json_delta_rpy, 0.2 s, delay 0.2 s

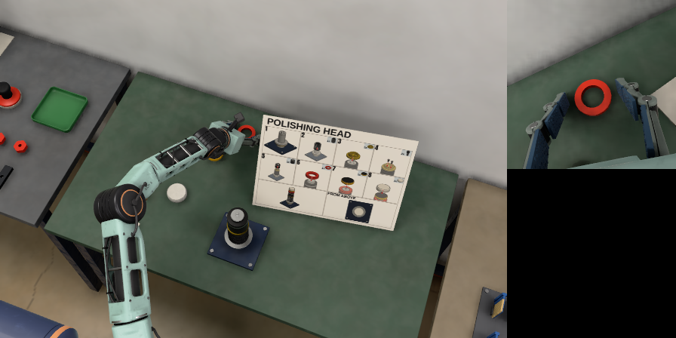R 819 -63 24, 65 -25 -72, -37 -93 -1, 80. Base. Camera -153 -289 1614, 47 10 -88, 20 -98 0

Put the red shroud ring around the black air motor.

{"arm": {"grip": 0.36}}
